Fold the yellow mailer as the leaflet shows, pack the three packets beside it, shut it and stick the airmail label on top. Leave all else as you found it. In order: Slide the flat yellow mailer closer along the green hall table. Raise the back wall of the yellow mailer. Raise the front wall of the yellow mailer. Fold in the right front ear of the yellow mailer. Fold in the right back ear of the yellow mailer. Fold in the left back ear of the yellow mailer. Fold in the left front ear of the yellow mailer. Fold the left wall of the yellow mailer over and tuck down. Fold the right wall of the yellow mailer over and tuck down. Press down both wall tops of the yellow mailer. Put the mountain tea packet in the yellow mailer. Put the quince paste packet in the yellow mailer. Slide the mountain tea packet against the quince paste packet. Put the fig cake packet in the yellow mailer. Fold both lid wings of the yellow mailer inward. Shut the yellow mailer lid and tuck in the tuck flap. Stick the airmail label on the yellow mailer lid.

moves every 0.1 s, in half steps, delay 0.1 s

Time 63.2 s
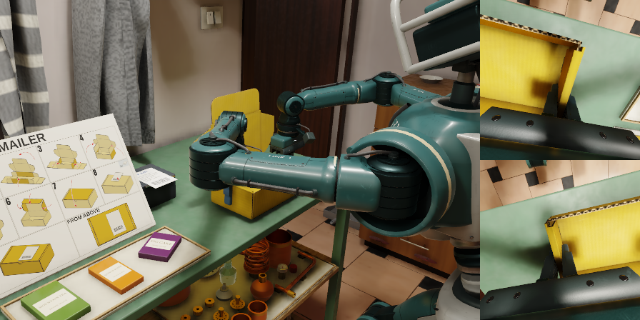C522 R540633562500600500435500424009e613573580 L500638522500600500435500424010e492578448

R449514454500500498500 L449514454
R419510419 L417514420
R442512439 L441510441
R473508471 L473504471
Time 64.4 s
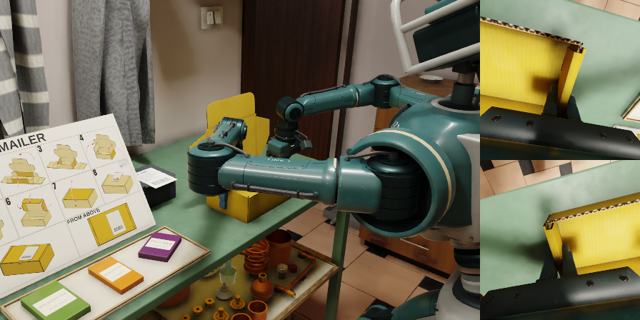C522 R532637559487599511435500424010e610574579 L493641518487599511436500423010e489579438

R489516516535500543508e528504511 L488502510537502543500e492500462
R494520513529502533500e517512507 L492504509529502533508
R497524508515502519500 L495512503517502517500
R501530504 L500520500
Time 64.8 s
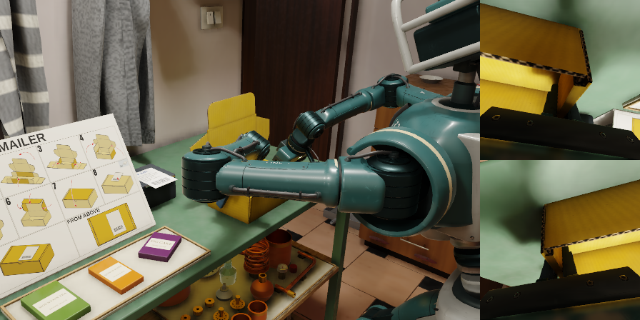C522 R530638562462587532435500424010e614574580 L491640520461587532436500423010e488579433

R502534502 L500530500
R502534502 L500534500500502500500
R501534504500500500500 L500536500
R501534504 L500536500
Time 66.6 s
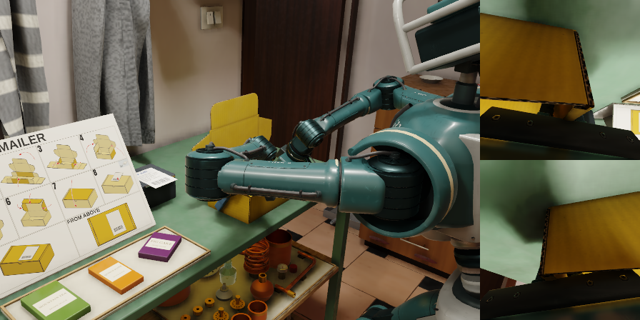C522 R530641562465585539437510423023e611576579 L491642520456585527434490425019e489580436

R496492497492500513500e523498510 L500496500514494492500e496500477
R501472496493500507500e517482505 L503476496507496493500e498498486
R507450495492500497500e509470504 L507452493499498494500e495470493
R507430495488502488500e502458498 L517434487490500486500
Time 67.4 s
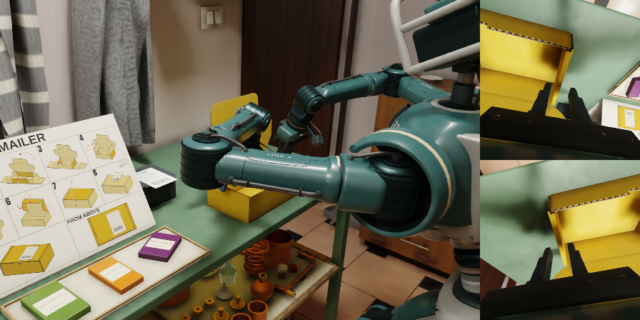C522 R532621561473594522439501421030e615565580 L494623515474594521436500423033e488570431

R541468546498448475500 L438476412492498490507e496490418
R534478549499438482500 L422494399e501498401
R522482547500434486503 L417506396498498500507e508508398
R510486548500428486500 L409512393500498502500
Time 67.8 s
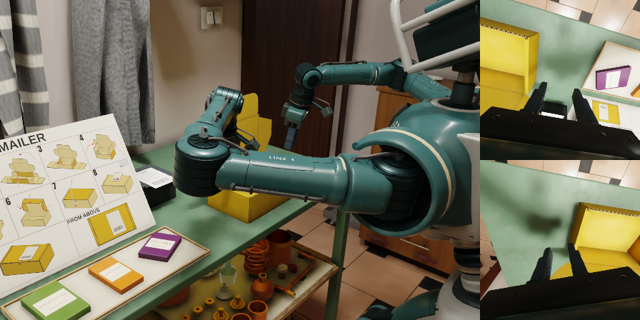C522 R540613571485598510480507402030e622563581 L480616494483598514437500422052e488568409

R503486553500424486500 L404514388502498502508
R497488554498422486500e485496495 L399518385
R493488552498424486500 L397520384500498502507
R489490549500430488500 L397520384
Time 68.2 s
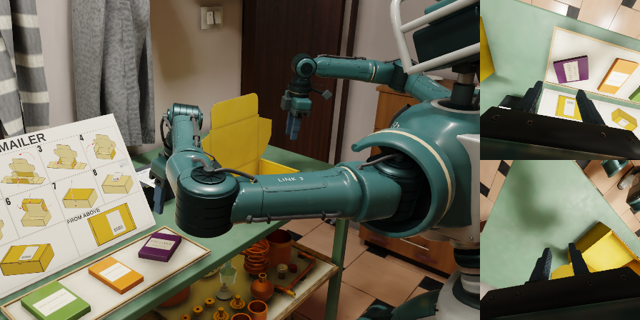C522 R541609581491600503530506405033e621563581 L462619472482597515438500422063e492572393

R490494545500438490500 L398522387500498500508
R489494537499450492500 L403520394e520500469
R491496527501462494500 L408520398500498502507
R495500515501478496500 L417518408
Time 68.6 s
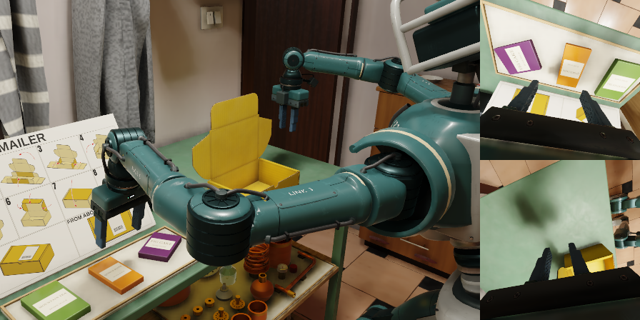C522 R539607590498600499570501429033e613562579 L439623447482597515439501421078e497574382

R499502508500492498500 L425518418500498502507
L437514432
L449512446500500502508
L464510465
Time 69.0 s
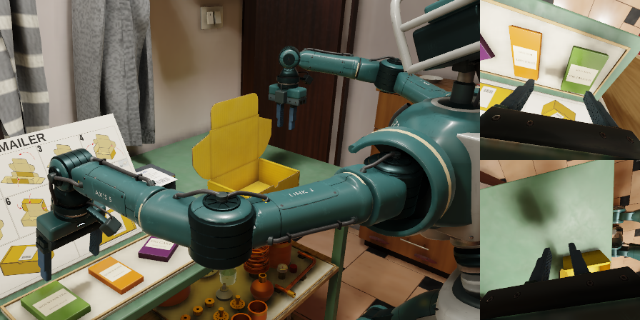C522 R538607593500600499577499436033e611562578 L423627428481597515440501420092e497575382

L477506480
L490502490
L496500497
hold
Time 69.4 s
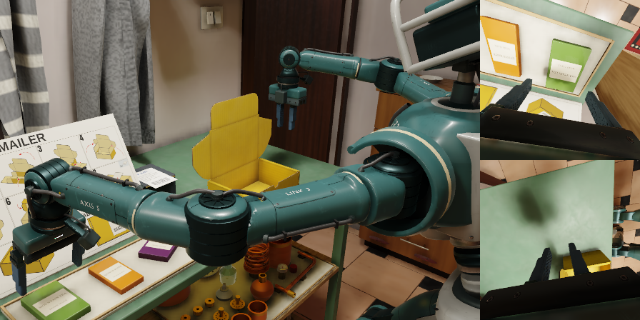C522 R538607593500600500577500436033e611562578 L417628422481597515440500420100e496575384

hold
L508528491
L513554482
L509556483
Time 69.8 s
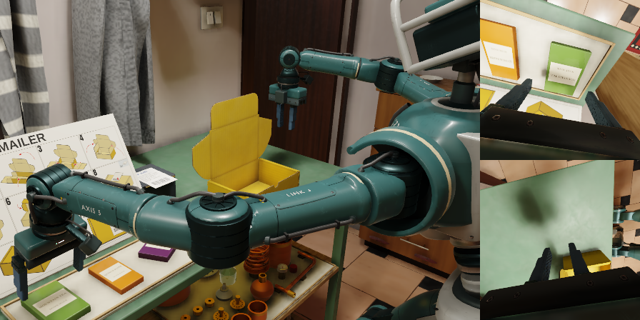C522 R538607593500600500577500436033e611562578 L418632421480597515440500420100e497576383

L503544494
L500532500
L500524500
hold
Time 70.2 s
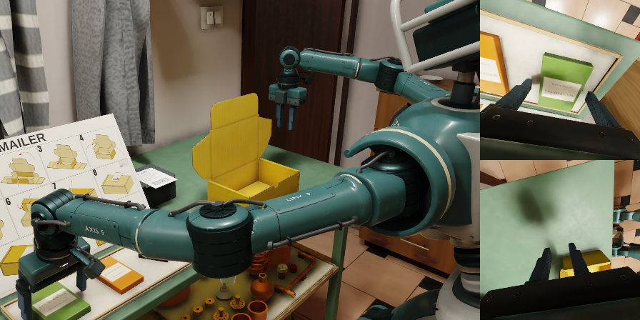C522 R538607593500600500577500436033e611562578 L419642419480597515440500420100e498579382

hold
L500500502
L500500502500500500495
L500500500
L500500500500500500495
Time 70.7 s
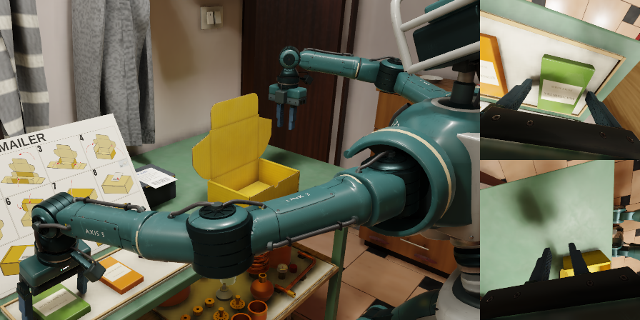C522 R538607593500600500577500436033e611562578 L419642420480597515440500420097e498579382

hold
L500500500500500500495
hold
L500500500500500500495
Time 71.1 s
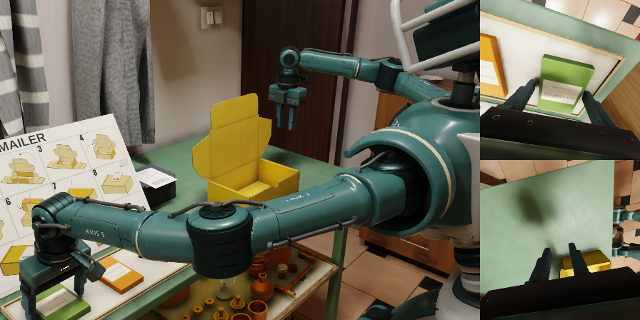C522 R538607593500600500577500436033e611562578 L419642420480597515440500420087e498579382

hold
L500500500500500500495
hold
L500500500500500500495
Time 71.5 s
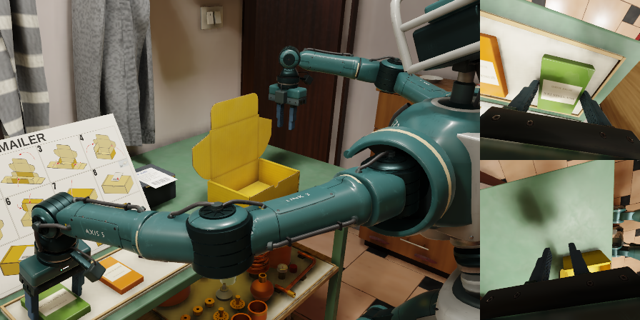C522 R538607593500600500577500436033e611562578 L419642420480597515440500420077e498579382

hold
L500500500500500500495
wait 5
L500500498
hold
hold
hold
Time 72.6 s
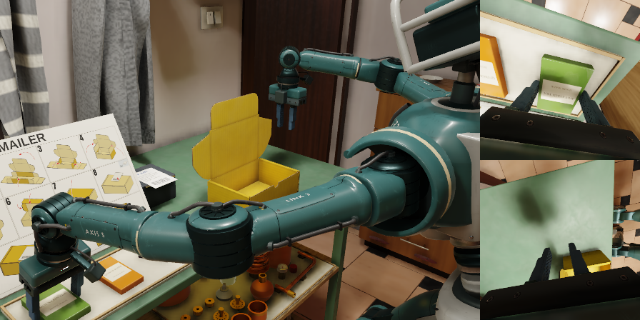C522 R538607592500600500577500436033e611562578 L419642419480597515440500420073e498579382

L502472502
L505444505
L512440512
Re500500500 L521450522e505482493
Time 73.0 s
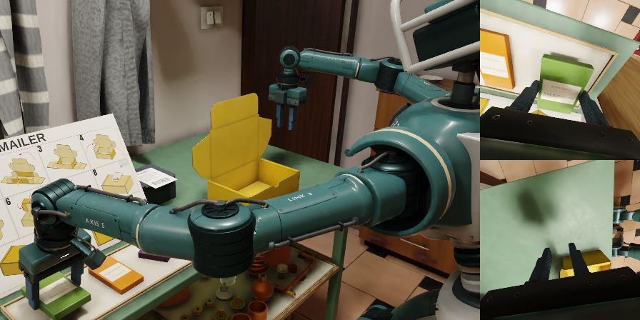C522 R538607593500600500577500436033e611562578 L420634420480597515440500420073e498577381

L537456541
L556458563500502500500
L571462582
L581466594500502498500
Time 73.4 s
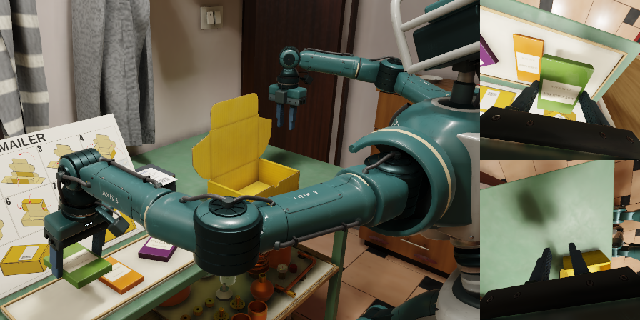C522 R538607592500600500577500436033e611562578 L429625431480597515439499421073e500575378

L589470603
L592476610500502498500e485488528
L589482607
L585488604500504498500
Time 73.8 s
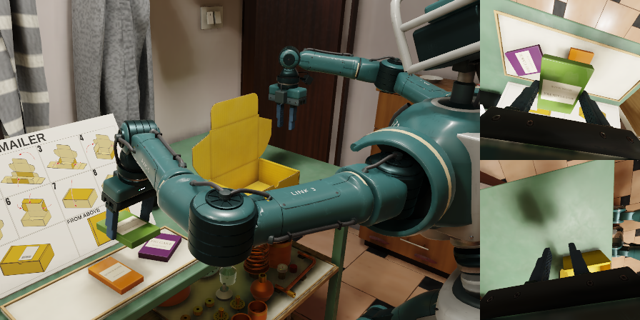C522 R538607592500600500577500436033e611562578 L449619454480597515438499421073e498573381

L581496604
L579500603
L582502608e472490578
L585504615e475482597
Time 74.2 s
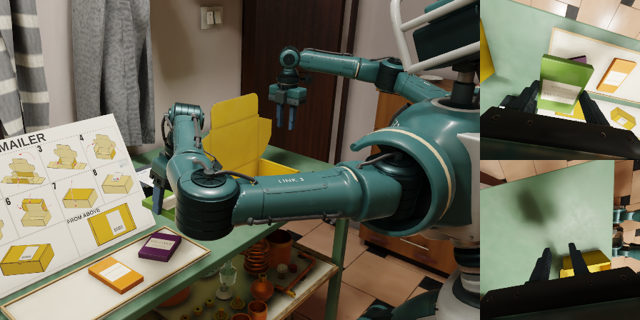C522 R538607592500600500577500436033e611562578 L467618477481597515437500422073e492572394

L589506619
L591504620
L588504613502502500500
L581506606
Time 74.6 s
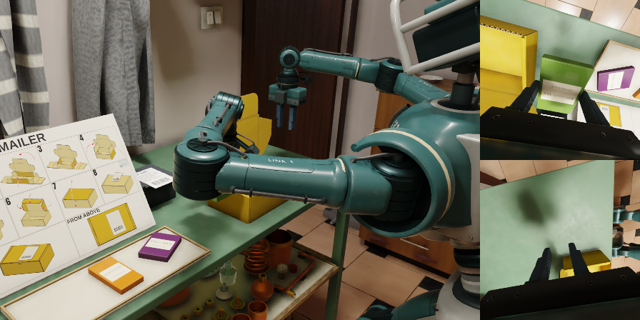C522 R538607593500600500577500436033e611563578 L487619504481597514437499422073e488569418

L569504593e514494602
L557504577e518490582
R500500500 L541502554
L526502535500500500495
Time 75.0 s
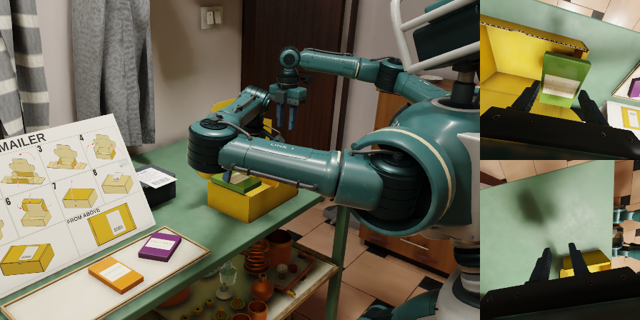C522 R538607593500600500577500436033e611562578 L501620523481597515437500423069e490568441

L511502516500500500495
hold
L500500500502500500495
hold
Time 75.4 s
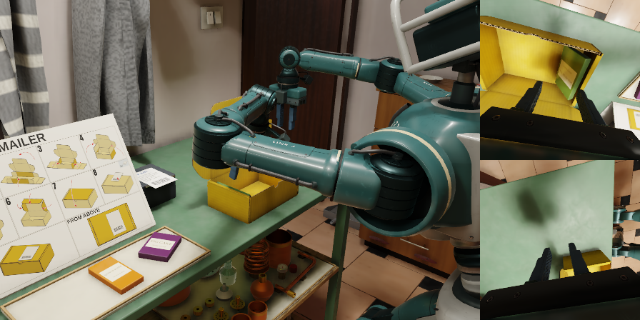C522 R538607593500600500577500436033e611563578 L504620526481597515437499423060e492568447

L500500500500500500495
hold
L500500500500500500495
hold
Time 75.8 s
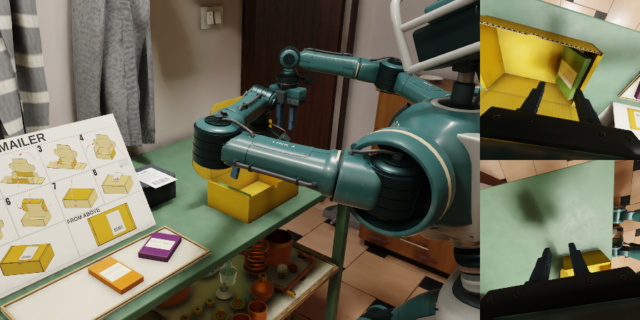C522 R538607593500600500577500436033e611562578 L504620526481597515437500422050e492568446

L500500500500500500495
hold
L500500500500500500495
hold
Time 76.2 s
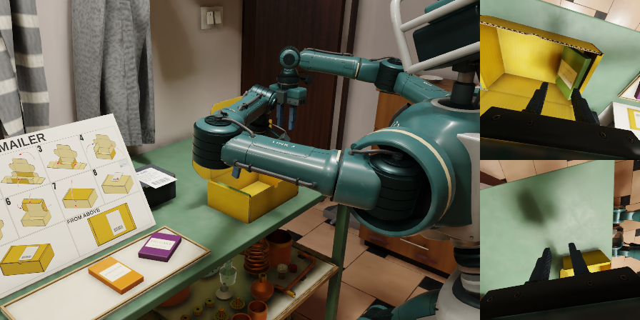C522 R538607593500600500577500436033e611562578 L504620526481597515437500422040e492568446

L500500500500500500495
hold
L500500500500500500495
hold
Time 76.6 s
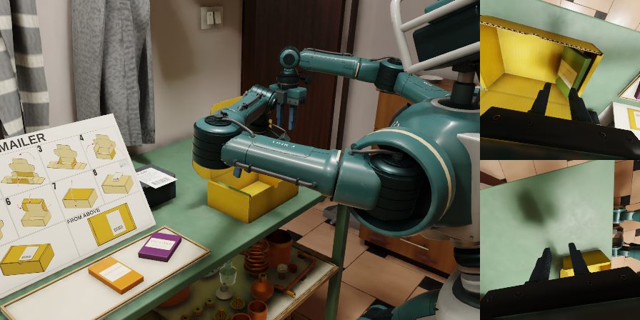C522 R538607593500600500577500436033e611562578 L504620526481597515437500422030e492568446

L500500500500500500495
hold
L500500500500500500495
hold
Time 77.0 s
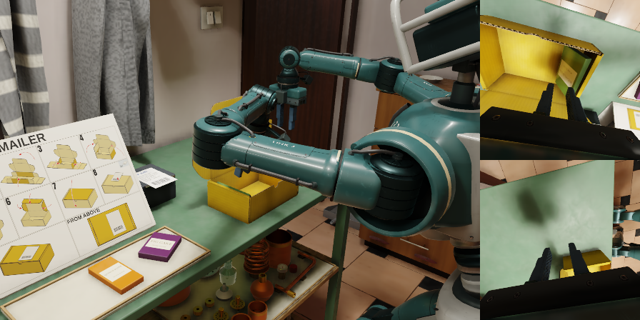C522 R538607593500600500577500436033e611563578 L504620526481597515437500422020e492568446

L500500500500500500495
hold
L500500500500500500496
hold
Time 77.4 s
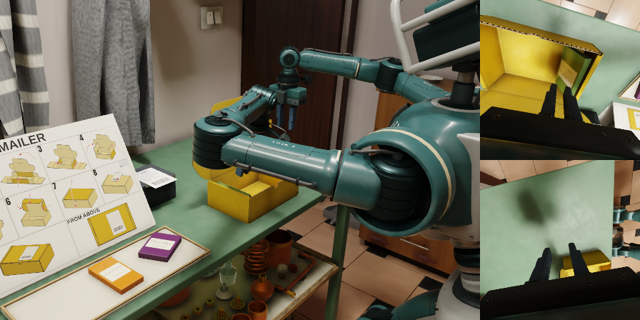C522 R538607593500600500577500436033e611562578 L504620526481597515437500422010e492568446

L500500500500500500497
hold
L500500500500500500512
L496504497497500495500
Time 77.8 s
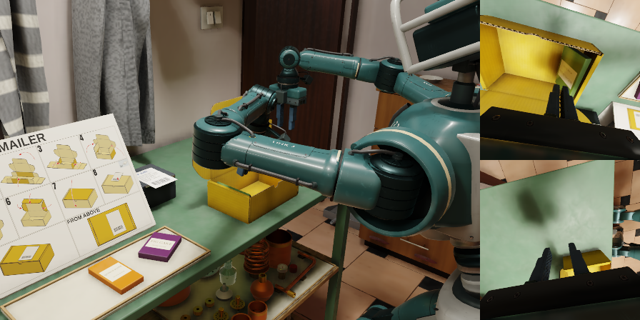C522 R538607593500600500577500436033e611562578 L504620526481597515437500422004e492568446

L495510493492500488524
L492516490488500486500
L488520490487502483511
L491522492490502488500
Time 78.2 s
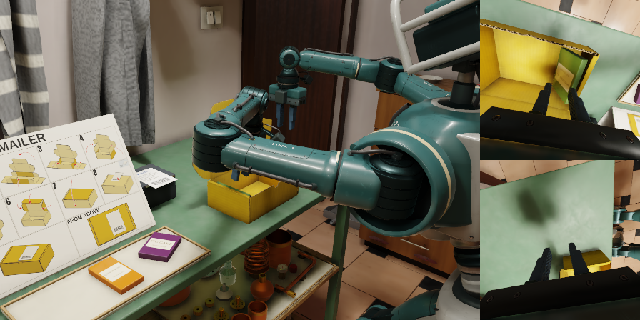C522 R538607593500600500577500436033e611562578 L502623525489599509437500423036e492570447

L495524495
L498522498
L498522500
L501516504
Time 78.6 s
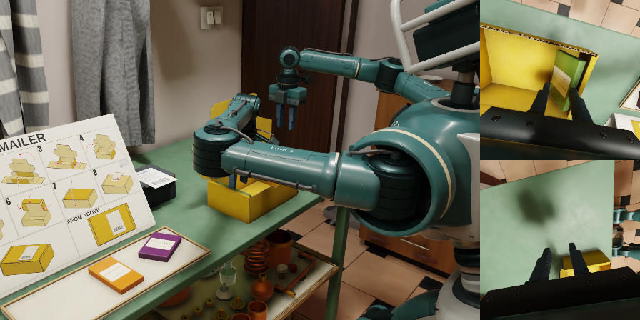C522 R538607592500600500577500436033e611562578 L501628524493600506436500423036e492573447

L505510507
L510498512
L513492517
L517492519
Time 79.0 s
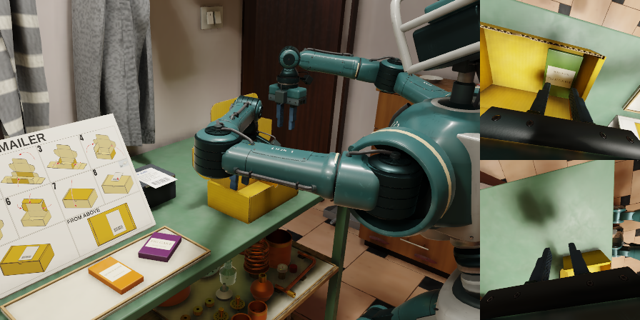C522 R538607593500600500577500436033e611563578 L503629526493600506436500423036e493573450

L517496519
L515498519
L515500519
L515500517
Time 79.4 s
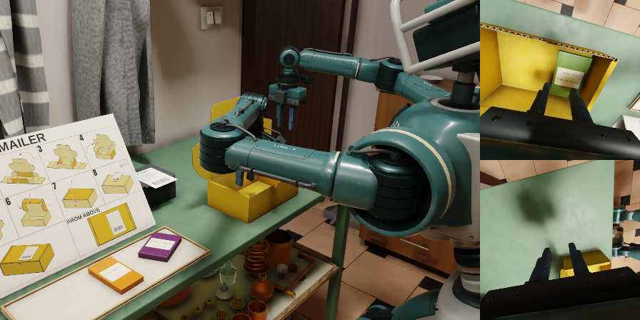C522 R538607593500600500577500436033e611562578 L506628530493600506436500423036e494573453

L510496512
L504490503
L495484495e497488493
L483486481e491484480
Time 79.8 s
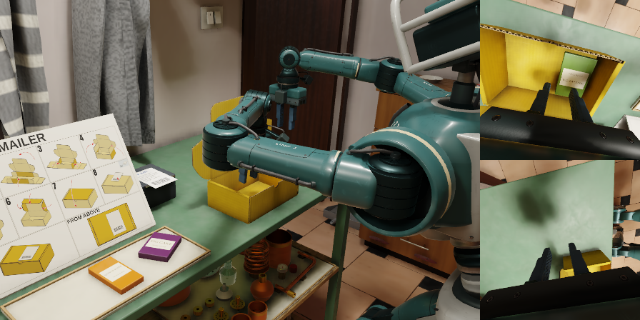C522 R538607593500600500577500436033e611562578 L508626532493600506436500423036e496573456

L475492469
L480498476
L492498490
hold
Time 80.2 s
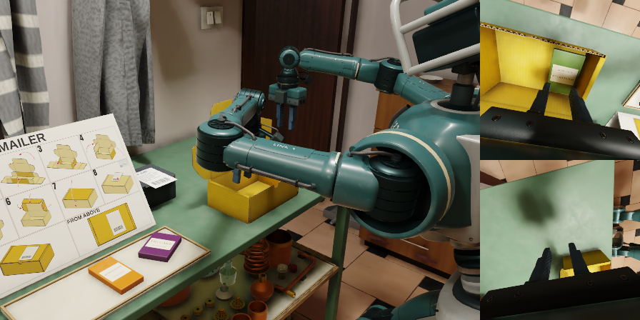C522 R538607592500600500577500436033e611563578 L504625527493600506436500423036e493571450

hold
L498532498
L496562497
L496572497
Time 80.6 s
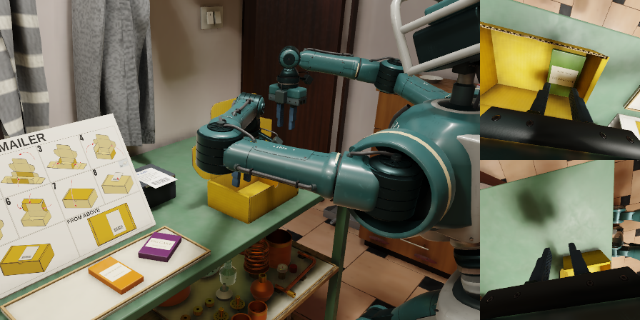C522 R538607593500600500577500436033e611563578 L504630526493600506436500423036e493572450

L496566497
L498548498
L500528500
L502514502
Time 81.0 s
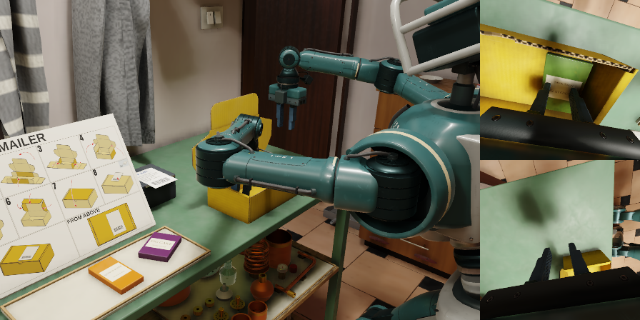C522 R538607592500600500577500436033e611563578 L503641526493600506436500423036e493580450

L505514507
L513514517498500498500
L520514524
L519514520
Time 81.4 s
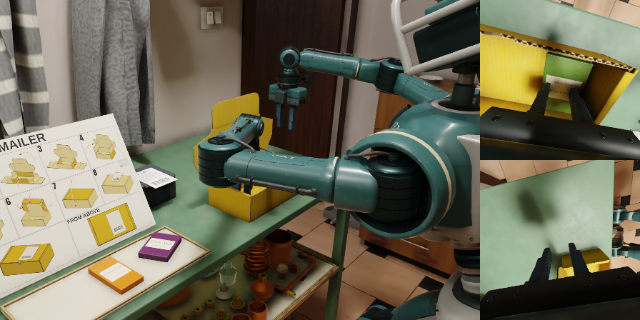C522 R538607592500600500577500436033e611563578 L505641529493600505436500423036e495580453

L512512510
L508494503500500500500e501488504
L506466501502500502500
L500420498507500507500
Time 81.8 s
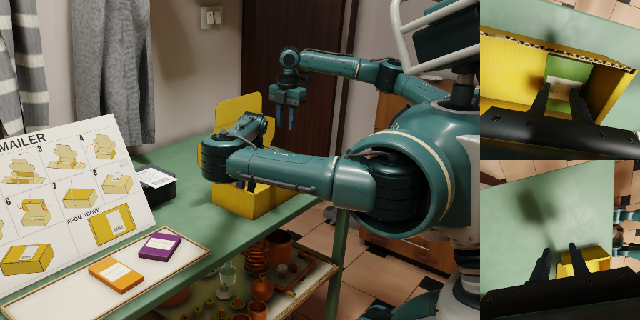C522 R538607593500600500577500436033e611563578 L506640530493600505436499423036e495579454

L494396491512500512506
L477422470510500512500
L457460446506500509509
L431482417505500507500e472486404
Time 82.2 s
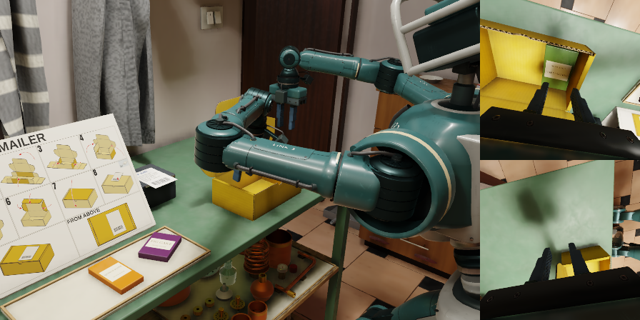C522 R538607593500600500577500436033e611563578 L503622526485598512436500423046e493571448

L415488396503500505506
L410494389502500502500
L412500391502500502506
L412504391500498502500e506504385
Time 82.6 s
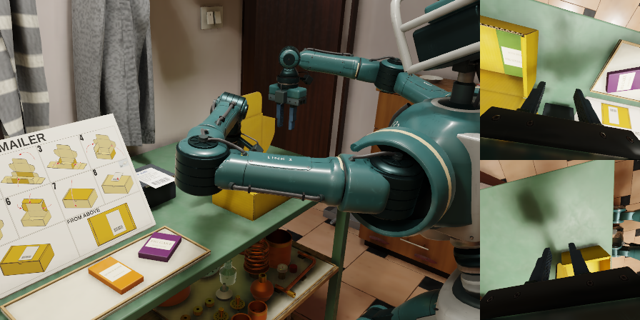C522 R538607593500600500577500436033e611563578 L485620503482597515436500423058e487570423

L408508388500496500506
L404512386500496500500
L401518381498496500506
L403520383
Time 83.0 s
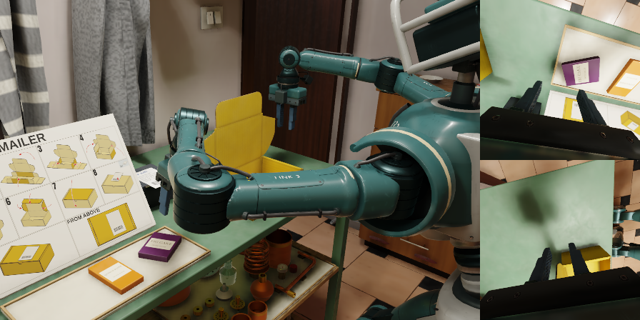C522 R538607593500600500577500436033e611563578 L464622477481597516438500422070e490572399

L408522388500498500505
L418520402
Re500500500 L431518417498498502506e515498470
L450514440
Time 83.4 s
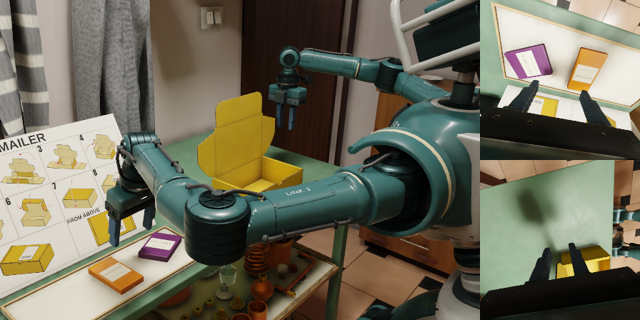C522 R538607592500600500577500436033e611562578 L443627452481597515439500421083e497575383

L466508462500498500500
L485504481500498500500
hold
hold
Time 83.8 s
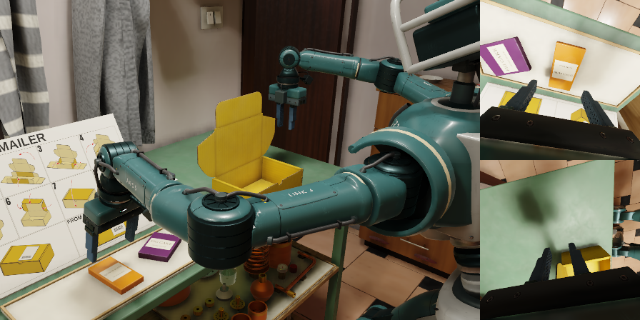C522 R538607593500600500577500436033e611563578 L438628446481597515440500420083e498575382

hold
L506528491
L511554482
L509556485
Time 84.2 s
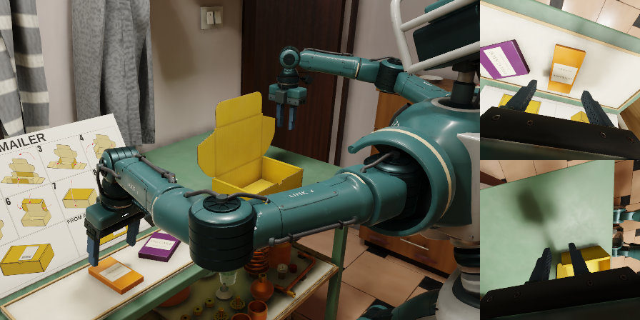C522 R538607593500600500577500436033e611563578 L439632445481597514440500420083e498575381

L503544496500502500500
L500532500
L500524500
hold
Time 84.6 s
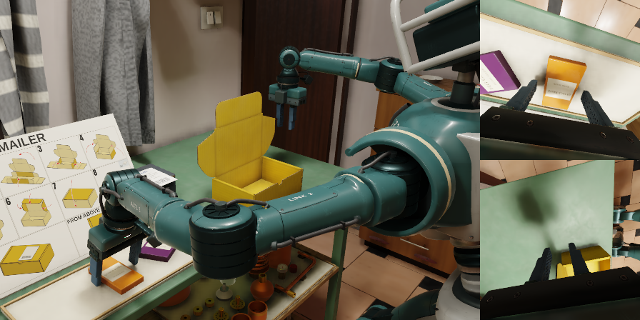C522 R538607593500600500577500436033e611563578 L440641444481597514439500421083e499577380

hold
hold
L500500500500500500495
hold
hold
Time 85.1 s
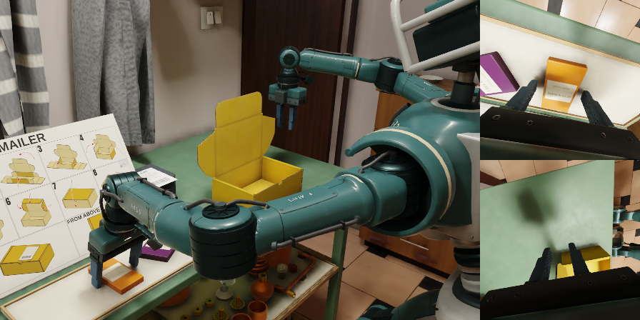C522 R538607593500600500577500436033e611563578 L440642444481597514439500421081e499578380

L500502500500500500495
hold
L500500500500500500495
hold
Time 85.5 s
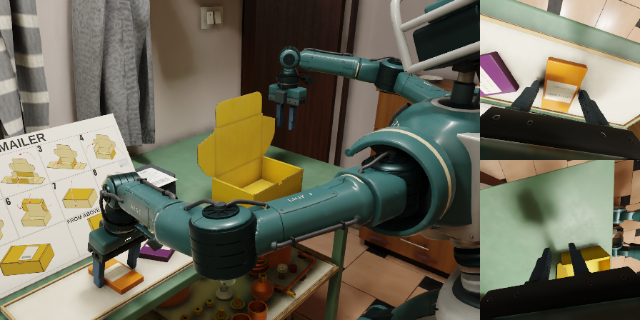C522 R538607593500600500577500436033e611563578 L440643444481597514439500421073e499578380

L502500500500500500495
hold
L500500500500500500495
hold
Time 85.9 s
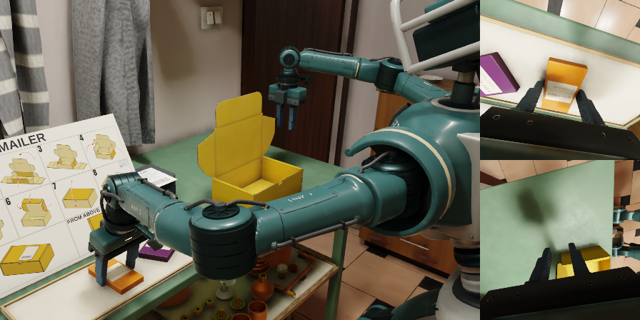C522 R538607593500600500577500436033e611563578 L440643444481597514439500421059e499578380

L500500500500500500495
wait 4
L502470502
L505442507
L513434517
